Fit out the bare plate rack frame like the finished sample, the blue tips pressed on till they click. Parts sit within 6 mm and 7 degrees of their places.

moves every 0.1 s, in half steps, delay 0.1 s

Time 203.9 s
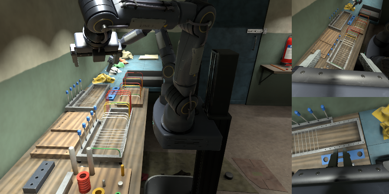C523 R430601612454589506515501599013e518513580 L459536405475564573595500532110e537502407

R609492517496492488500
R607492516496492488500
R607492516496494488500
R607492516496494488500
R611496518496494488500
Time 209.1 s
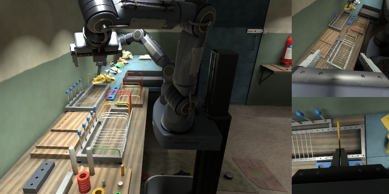C523 R406610617472596501504500600002e492533585 L459536405475564573595500533110e537502407

hold
R503502499
R504506500500502500500
R504510500
R503510499
R503510499
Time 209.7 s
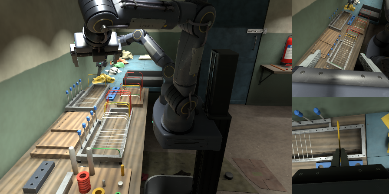C523 R407612617472596501505500600002e492534585 L459536405475564573595500533110e537502407

R503510499
R502510501
R502508501
R503508499
R503510499
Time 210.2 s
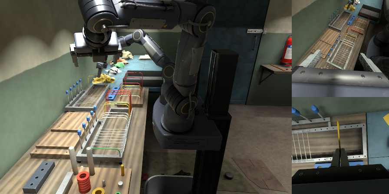C523 R407615617472596501505500600002e491535586 L459536405475564573595500533110e537502407

R502510501
R502508501
R503506499
R503504499
hold
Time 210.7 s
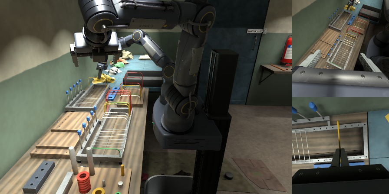C523 R407618617472596501505500600002e491535586 L459536405475564573595500533110e537502407

hold
R503498499500500500510
hold
hold
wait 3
R502492501
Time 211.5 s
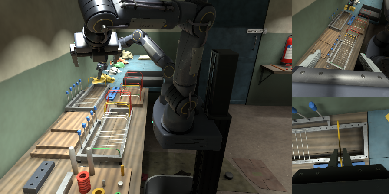C523 R407618617472596501505500600012e491535586 L459536405475564573595500533110e537502407

R503472499
R512452496
R538440489499500502500
R567442480499500504500
R586456474499500504500
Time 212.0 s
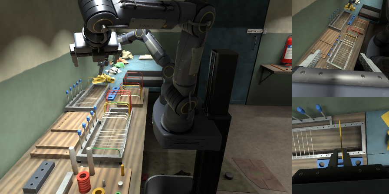C523 R414606614471596501505501600012e500525584 L459536405475564573595500532110e537502407

R593474473499500504500
R594486471498498506500
R598488470498500506500
R598488470498500506500
R596488472
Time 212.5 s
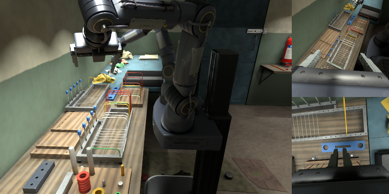C523 R440601607466594500505502600012e523510578 L459536405475564573595500532110e537502407

R598488472499500504500
R596488472498500506500
R598490470498500506500
R596494472499500504500
R593502473499500504500
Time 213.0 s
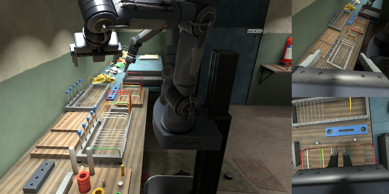C523 R463599600462592499505503600012e540503568 L459536405475564573595500532110e537502407

R581514477499498504500
R554528486
R526530493500500500500
R510520497
hold
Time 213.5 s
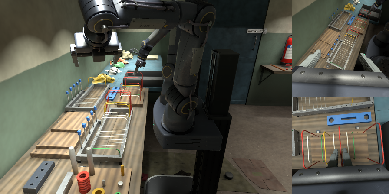C523 R478604596459591499505504600012e549500559 L459536405475564573595500533110e537502407

hold
R503510499
R503520499
R501524498
R500522500
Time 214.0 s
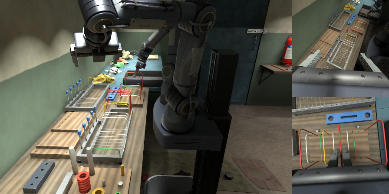C523 R478608595460591499505504600012e548501561 L459536405475564573595500533110e537502407

R500514500
R503508499
hold
R502500501
R502498501502500501487
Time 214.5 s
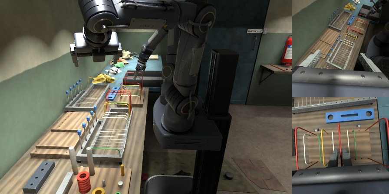C523 R478611595460591499505504600012e546501563 L459536405475564573595500533110e537502407

hold
hold
R500500500
hold
hold
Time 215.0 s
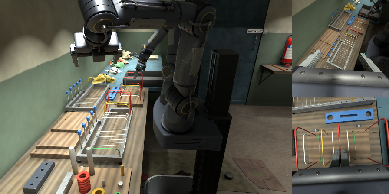C523 R478610595459591499505503600002e546501563 L459536405475564573595500533110e537502407

R502496501
R502476501
R499448502
R490422503
R478408509
R455412517
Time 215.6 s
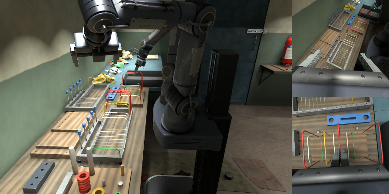C523 R477598596459591500505503600002e552500556 L459536405475564573595500533110e537502407

R435426527
R417444533
R410458537
R407468538502500501500
R407474538
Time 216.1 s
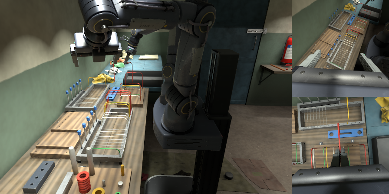C523 R459582603460592499505503600002e544502564 L459536405475564573595500533110e537502407

R403474538
R404476539501500503500
R404474539503500503500e427538548
R405476537504500501500
R406486540
